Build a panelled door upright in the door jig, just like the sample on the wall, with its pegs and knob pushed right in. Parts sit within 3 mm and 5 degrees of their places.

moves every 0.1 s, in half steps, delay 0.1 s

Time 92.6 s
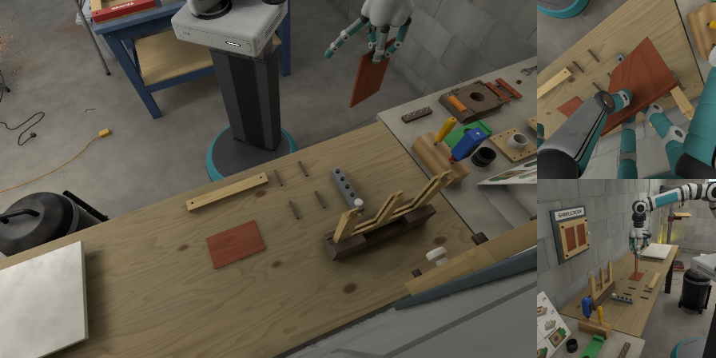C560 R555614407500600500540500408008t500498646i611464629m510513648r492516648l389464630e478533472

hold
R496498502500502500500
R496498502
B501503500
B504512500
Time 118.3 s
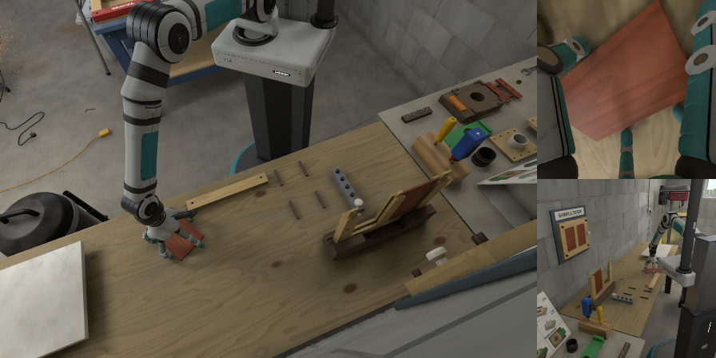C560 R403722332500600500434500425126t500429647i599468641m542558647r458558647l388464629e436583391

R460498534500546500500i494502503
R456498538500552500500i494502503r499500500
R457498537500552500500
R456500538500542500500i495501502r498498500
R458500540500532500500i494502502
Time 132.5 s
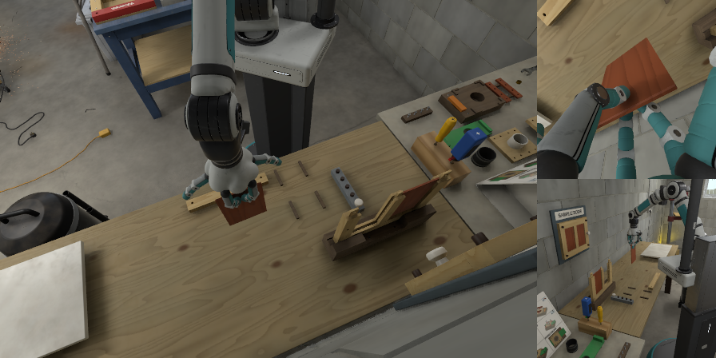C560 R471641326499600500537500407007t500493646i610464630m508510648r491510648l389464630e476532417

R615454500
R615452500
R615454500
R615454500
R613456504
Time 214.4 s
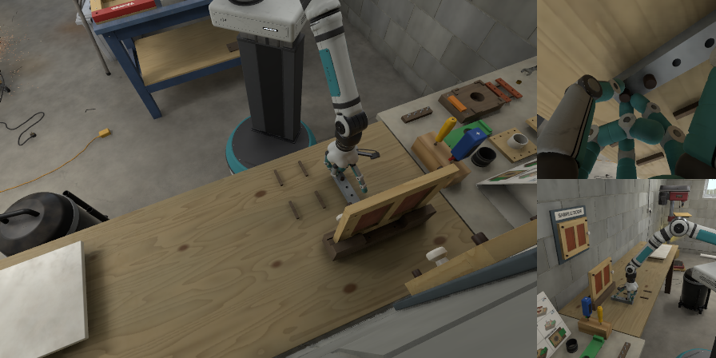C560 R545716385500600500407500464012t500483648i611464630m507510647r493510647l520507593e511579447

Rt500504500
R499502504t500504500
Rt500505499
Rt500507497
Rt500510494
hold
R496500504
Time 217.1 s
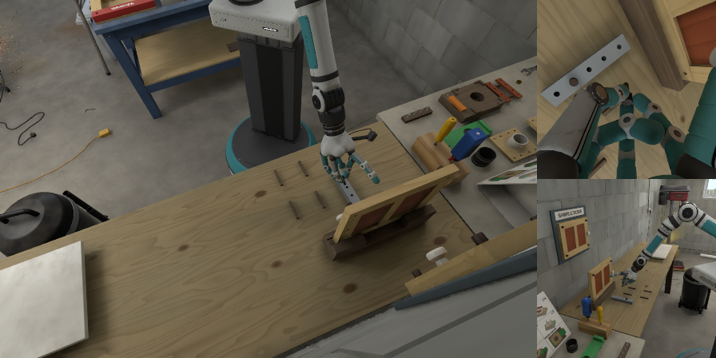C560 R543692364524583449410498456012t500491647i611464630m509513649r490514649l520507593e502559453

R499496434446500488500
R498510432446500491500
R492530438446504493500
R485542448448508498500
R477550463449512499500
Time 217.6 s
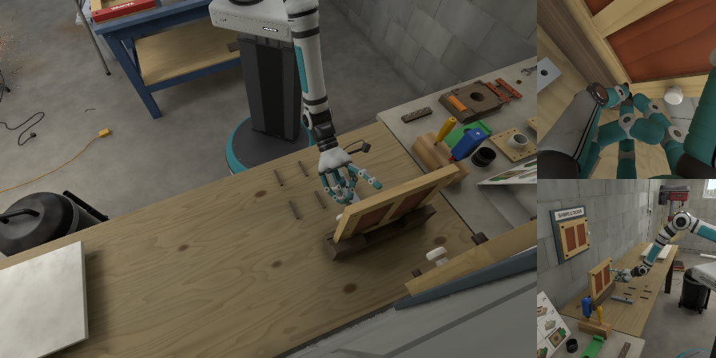C560 R542691344530546416409487460012t500491647i611464630m509513649r490514649l520507593e502574444

R469552477450514500500
R462556494452514505500
R461552504456514506500
R477538495472510504500
R499520480
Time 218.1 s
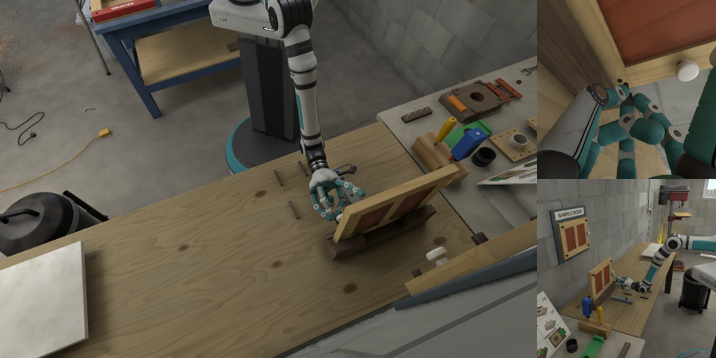C560 R534704338519506402407471480012t500491647i611464630m509513649r490514649l520507593e504608439

R506506484
hold
hold
hold
R500500497500502500500
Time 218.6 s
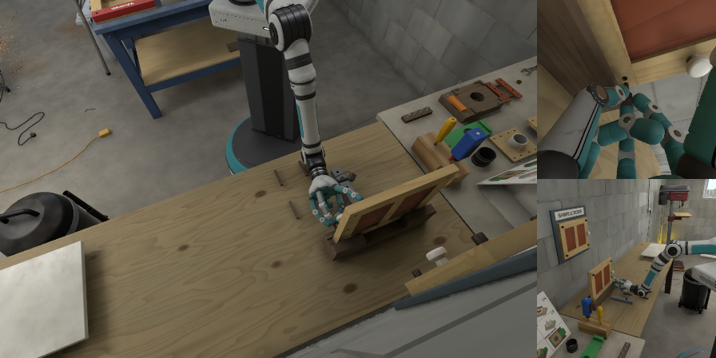C560 R534707335517501402406469483012t500491647i611464630m509513649r490514649l520507593e504616439

R501500493499502499500
R503500494
R503498497
hold
hold
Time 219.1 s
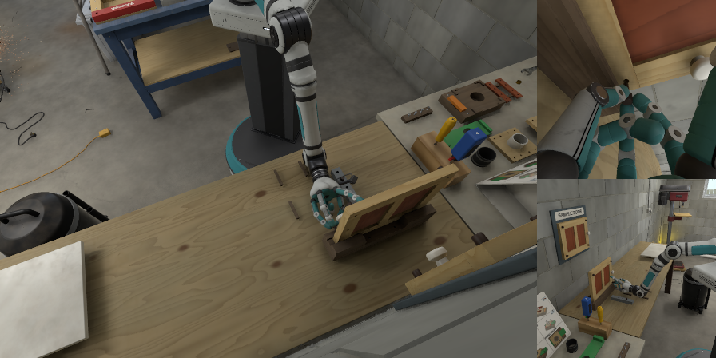C560 R534708333517501401406470484012t500491647i611464630m509513649r490514649l520507593e505618440

R499498501
hold
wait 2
R499494501
R500494500
R501496496
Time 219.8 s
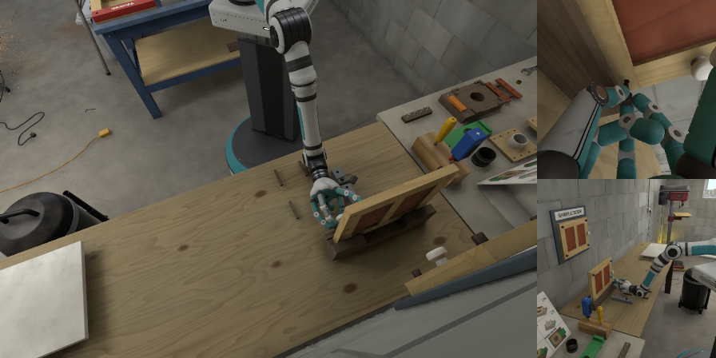C560 R534708333517501401406470484012t500491647i611464630m509513649r490514649l520507593e505618440

R501498496
R501498499
R501496499
R500496497
hold
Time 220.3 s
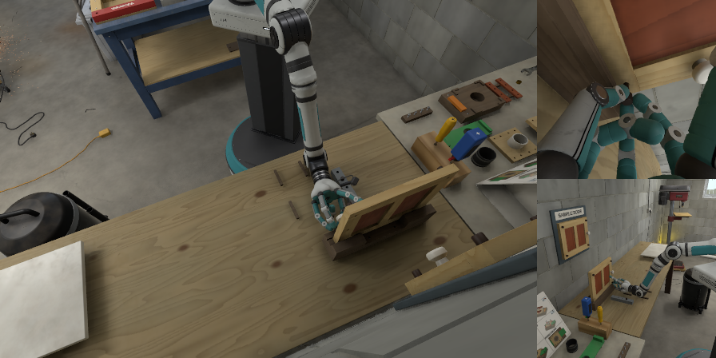C560 R535708331517501401406470484012t500491647i611464630m509513649r490514649l520507593e505618440

hold
R500496503
hold
hold
R501498499
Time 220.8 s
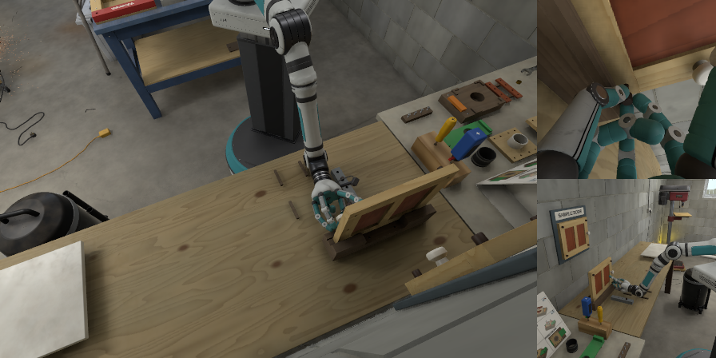C560 R535708331517501401406470484012t500491647i611464630m509513649r490514649l520507593e505619440

R503498494
R503496494
R501496496
hold
hold
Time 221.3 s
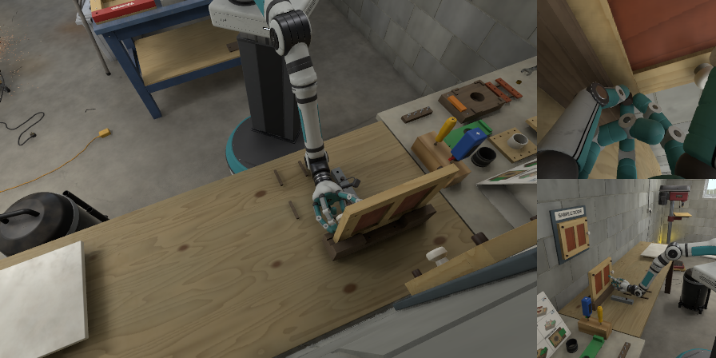C560 R536707329517500401406470484012t500491647i611464630m509513649r490515649l520507593e504620440

R499498501
hold
Rt500497500m499500500r499500500
Rm499500500r499500500
Rt500497500m499500500
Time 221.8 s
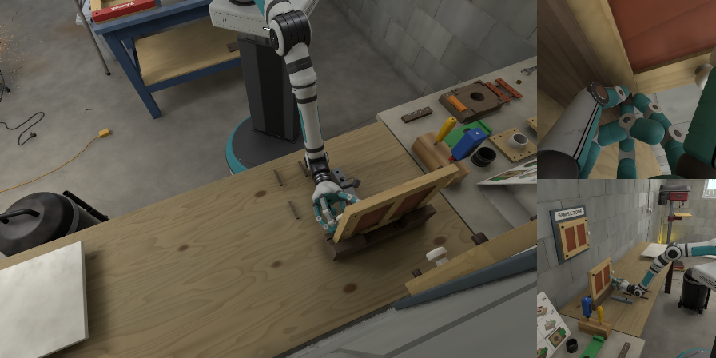C560 R536708329517500401406470484012t500491647i611464630m509513649r491515649l520507593e504620440

Rt500497500m500499500r500500501
Rt500497500
Rt500497500
Rt500497500
hold
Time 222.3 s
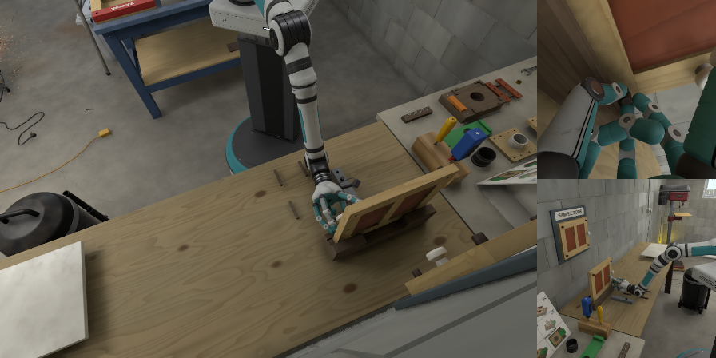C560 R536708329516500401406470484014t500487646i611464630m509512649r491515650l520507593e504620440

hold
hold
R497498503t500491499
hold
R496498502t500491498
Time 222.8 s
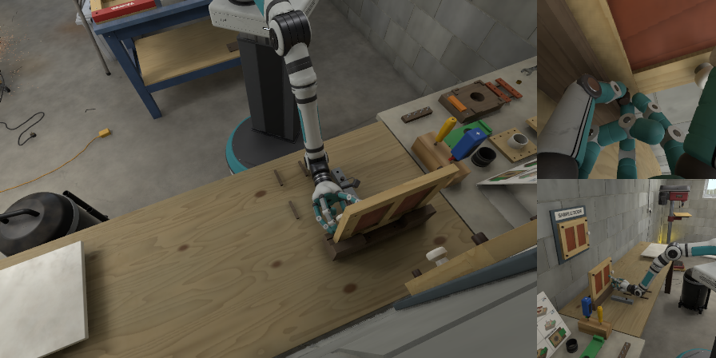C560 R536707329516500401406470484016t500484644i611464630m509512649r491515650l520507593e504620440

R494498503t500490499
R495498509t500486502
R495500514t500483505
R495500517t500486507
R492502517499498501500t500496505
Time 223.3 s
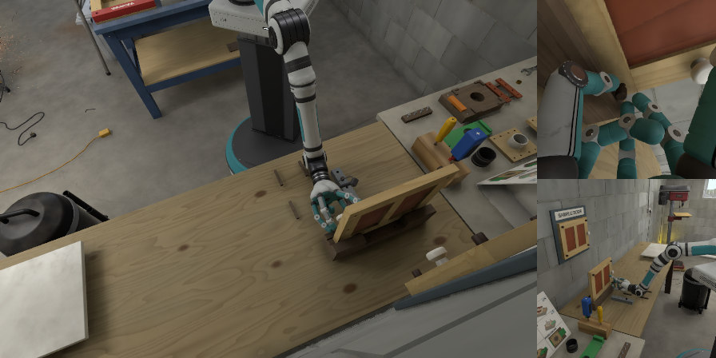C560 R534707330516500401406470484024t500472644i611464630m509512649r491515650l520507593e504619440

R482500511499486501500t500506503
R470500505500474503500t500508503
R466494496500472503500t500510501
R473490488499476501500t500505499
R487492488t500501497
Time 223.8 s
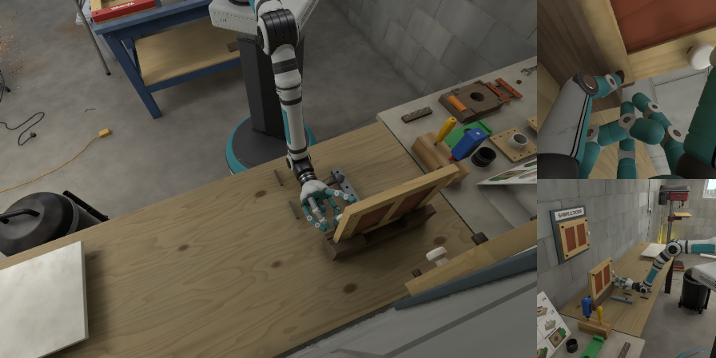C560 R529707331531500405410469470021t500476649i611464630m509512649r491515650l520507593e496616436

R498496493t500497498
R503494497500498500500
R500492497
hold
R500496500
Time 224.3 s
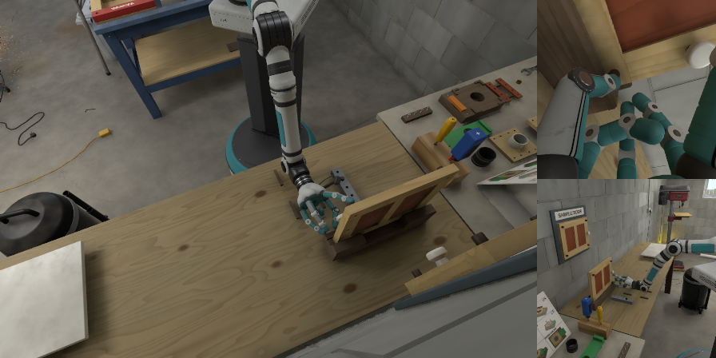C560 R528706329537500407412469465022t500476647i611464630m509512649r491515650l520507593e492617435

R501496499
R501496496
R503496494
R503498494
hold
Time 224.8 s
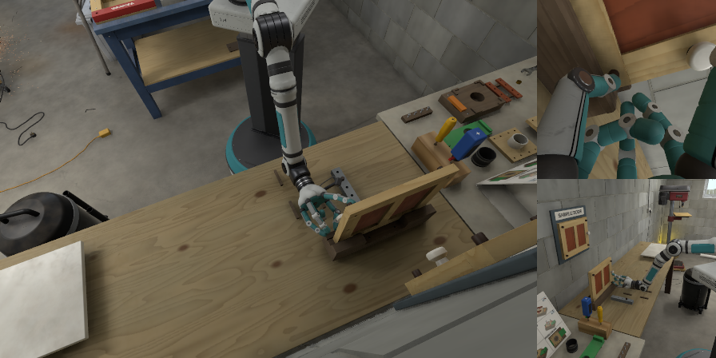C560 R529706327537500407412469465021t500476647i611464630m509512649r491515650l520507593e492617436

hold
R497496506t500498501
R493496513t500497501
R491496522t500499500
R491496524
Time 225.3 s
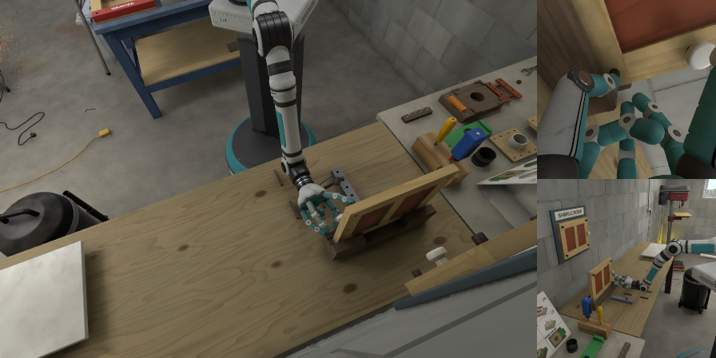C560 R528706329537500407412469465023t500474647i611464630m509512649r491515650l520507593e492617436

R494496516t500501500
Rt500501500
hold
hold
hold
R507492507511500500500
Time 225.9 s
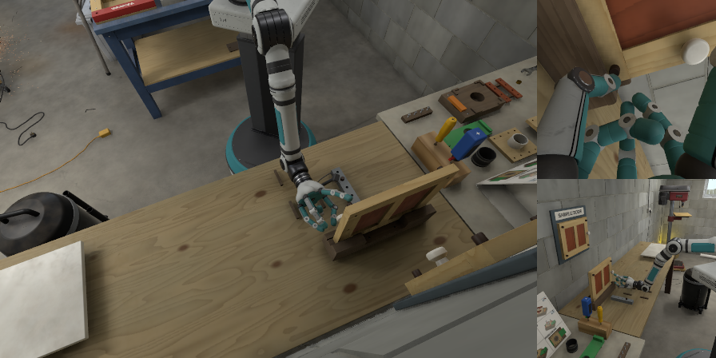C560 R527706331537500407412469465022t500475647i611464630m509512649r491515650l520507593e492615435

R515488514524502501500
R521482525537502501500
R521480539544502503500
R516476556547504503500
R511478570550506502500
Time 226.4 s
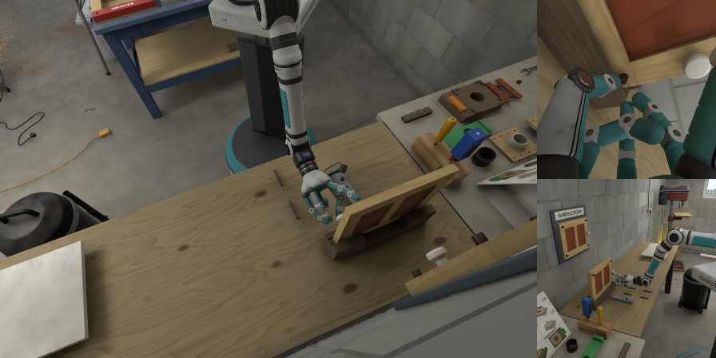C560 R532703338535528410411479459022t500475647i611464630m509512649r491515650l520507593e496597436

R510484580551506504500
R510490583553506505500
R513498577553506508500
R514506567551506509500
R519510556548504510500
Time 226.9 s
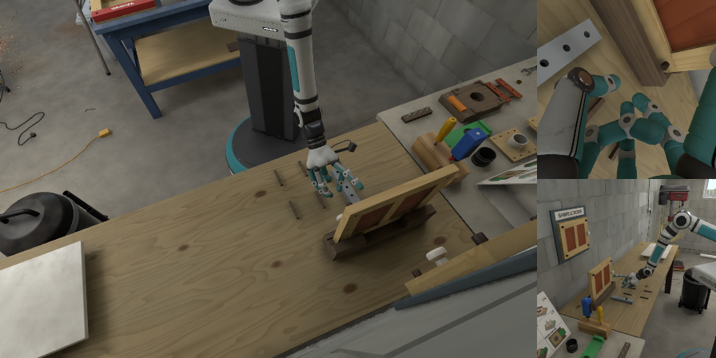C560 R535702359527568432409495458022t500475647i611464630m509512649r491515650l520507593e499570445

R521512544544502511500
R524510533540500513500
R525508523537500513500
R528506517536500514500
R526504516534500513500
